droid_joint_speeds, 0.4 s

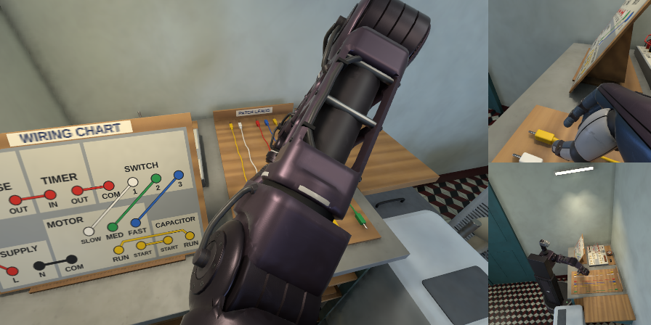R joints 35 131 -107 109 0 64 80, 73 -386 51, -21 58 -79, 94 35 0, 11, tips 13 23 105, 13 56 105, 5 37 62, -8 34 55, -18 33 50. Torso joints 576. Base. Head -80 42. Camera 63 -86 484, 13 -73 -67, -98 -17 0

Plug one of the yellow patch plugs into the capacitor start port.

[0.05, -0.10, -0.16, 0.15, -0.01, -0.27, -0.12, 0.86, 0.000, 0.000, 0.000, 0.000, 0.000, 0.000, 0.000, 0.000, 0.000, 0.000, 0.000, 0.000, 0.000, 0.000, 0.000, 0.000, 0.000, 0.000, 0.000, 0.00, 0.00]
